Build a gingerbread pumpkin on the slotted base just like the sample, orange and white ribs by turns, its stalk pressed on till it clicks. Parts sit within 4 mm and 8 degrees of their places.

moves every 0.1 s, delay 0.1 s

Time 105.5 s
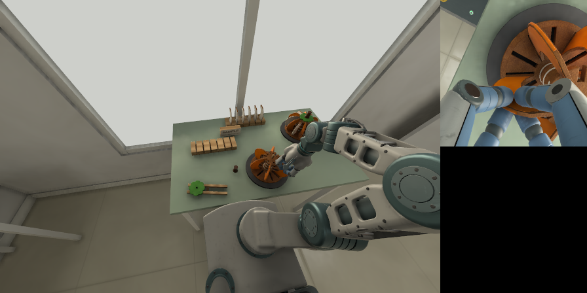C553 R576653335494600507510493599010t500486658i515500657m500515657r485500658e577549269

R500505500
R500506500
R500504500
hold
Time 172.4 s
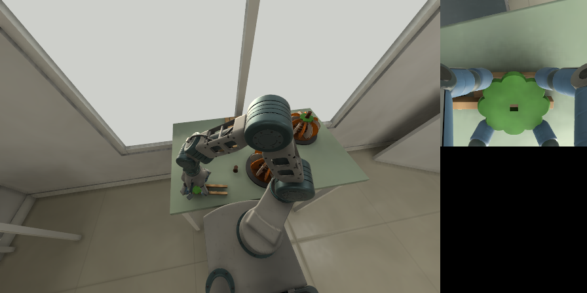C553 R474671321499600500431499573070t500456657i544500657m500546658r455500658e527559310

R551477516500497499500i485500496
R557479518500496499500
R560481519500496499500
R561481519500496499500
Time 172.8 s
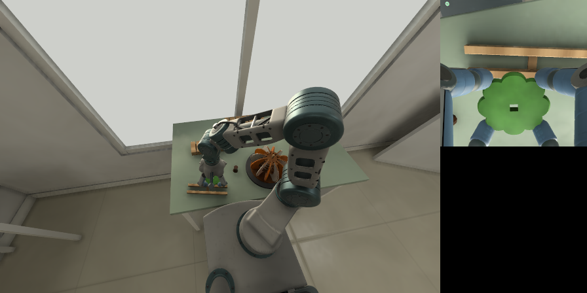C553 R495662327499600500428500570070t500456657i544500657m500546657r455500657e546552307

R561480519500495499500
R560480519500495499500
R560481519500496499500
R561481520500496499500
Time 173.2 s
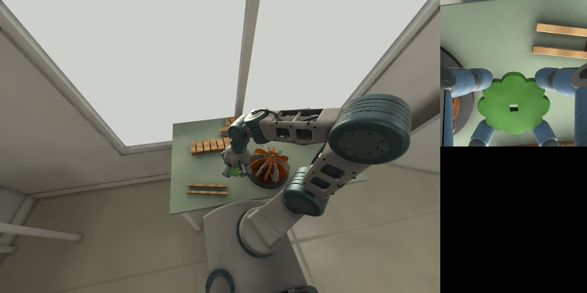C553 R521653335499600500424499565070t500456657i544500657m500546657r455500657e565549297

R561480520500495499500
R560480520501495499500
R559480520501496499500
R557481519500497499500
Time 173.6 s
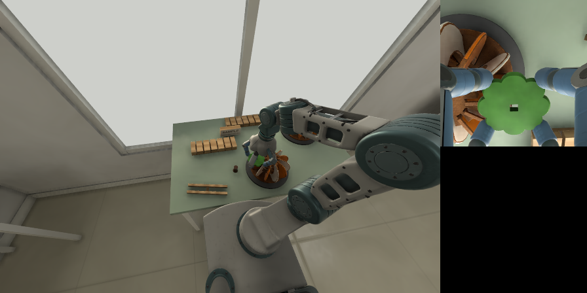C553 R546645344499600500420499559070t500456657i544500657m500546657r455500657e574549286

R547485516500498499500
R535489512
R519494507
hold
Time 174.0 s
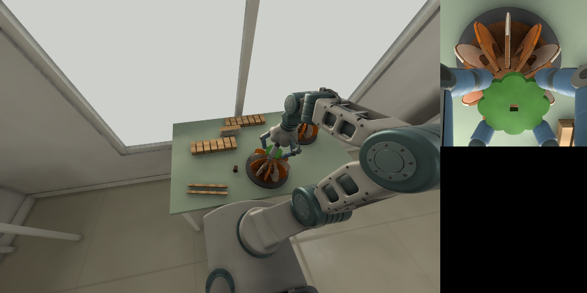C553 R564639349499600500418499557070t500456657i544500657m500546657r455500657e575549282

R500500501500500499500
hold
R500500500
R500505499
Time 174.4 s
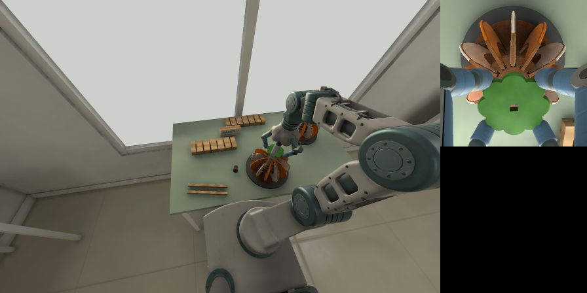C553 R564639350499600500418500557070t500456657i544500657m500546657r455500657e575549283

R501514498501501500500
R501519498501502501500
R501518499
R500516500
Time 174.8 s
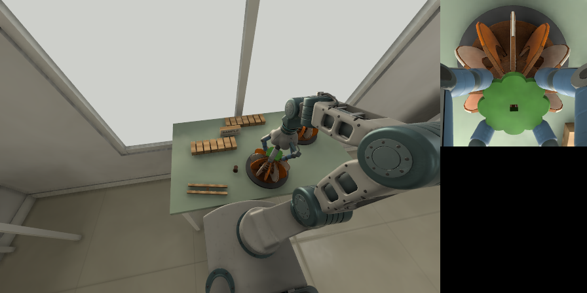C553 R565645349499600501419499559070t500456657i544500657m500546657r455500657e575549284

R500516500
R500512500
Ri485501496m499483495r517501495
Ri485501496m499483495r517501495
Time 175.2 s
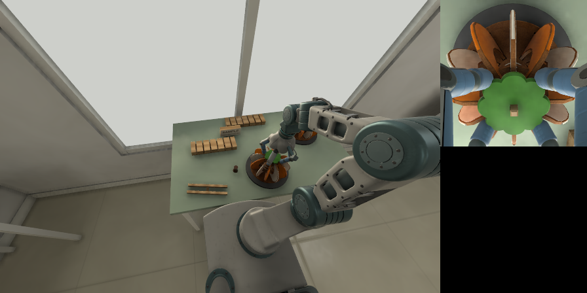C553 R565651349499600501419499559070t500456657i544500657m500546657r455500657e574549287

Ri485501496m499483495r517501495
Ri485501496m499483496r517501496
Rt500507498i488501497m499487497r513501497
Rt500502499i496500499m500496499r504500499
Rt500499500i501500500m500501500r499500500
Rt500497500i503500500m500503500r497500500
Rt500495500i505500500m500505500r495500500
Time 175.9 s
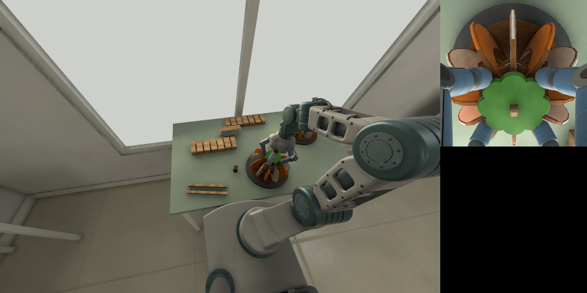C553 R565651349499600501419498559073t500455657i546500657m500547657r453500657e574549287

Rt500487500i513500500m500512500r488500500
Rt500489500i511500500m500510500r490500500
Ri507500500m500506500r493500500
Rt500498500r498500500
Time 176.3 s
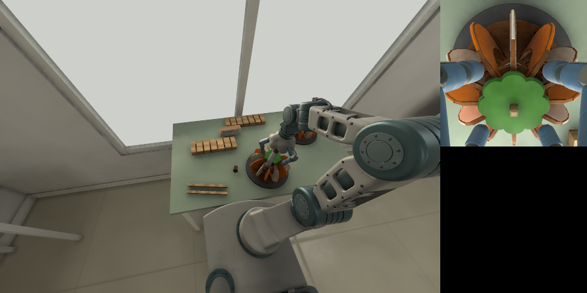C553 R565651349499600501419498559094t500443657i556500657m500557657r444500657e574549287

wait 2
R499495499
R497489499
R491485500
R484485499t500506500i494500500m500494500r506500500
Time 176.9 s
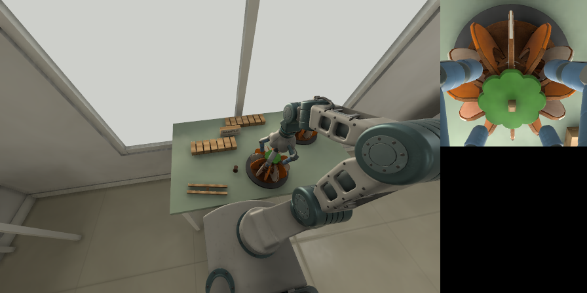C553 R564648349499600501419498559096t500442657i557500657m500557657r443500657e574549285

R474490499t500512500i488500500m500488500r512500500
R467495499t500512500i488500500m500488500r512500500
R463500498t500512500i488500500m500488500r512500500
R463504498t500511500i488500500m500488500r512500500
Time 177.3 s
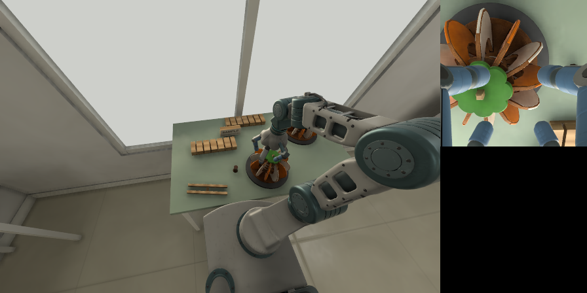C553 R552644348499600501419499559074t500454657i547500657m500547657r453500658e574549285

R464508498499500500500t500511500i488500500m500488500r512500500
R466512498t500501500i498500500m500498500r502500500
R468518499t500504499i493500498m500493498r507500498
R470522499500500500500t500501500i498500500m500498500r502500500
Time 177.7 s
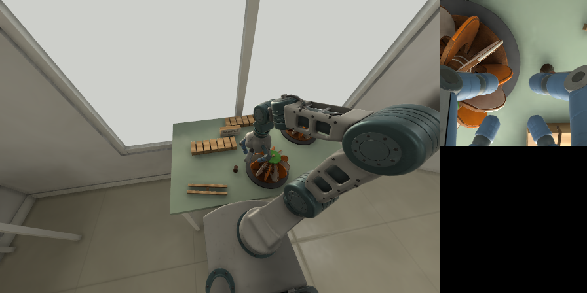C553 R538648347500600500419500559055t500463657i537500657m500537658r463500658e571549291

R473525499t500505499i492500498m500492498r508500498
R476526498t500507498i489500497m500488497r512500497e482505519
R480524498t500499500i500500501m500500501r500500501
R483521498t500502500i497500499m500496499r504500499
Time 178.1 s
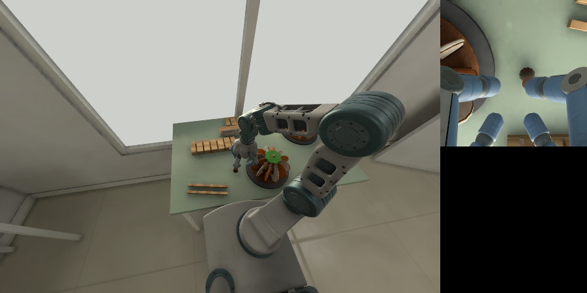C553 R527659346500600500419501559040t500469656i528500655m500528655r472500655e564550301

R486517500t500499502i504500502m500505502r495500502
R490512500500500500500t500501500i498500499m500497499r503500499
R496506499t500505499i492500498m500491498r508500498
Rt500500501i502500501m500502501r498500501
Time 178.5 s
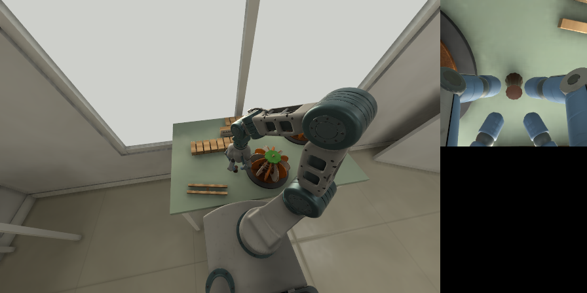C553 R521665346500600500419500559041t500468657i529500656m500529656r471500656e558552306

R500500500t500499501m500505502r495500502
hold
hold
R501507500
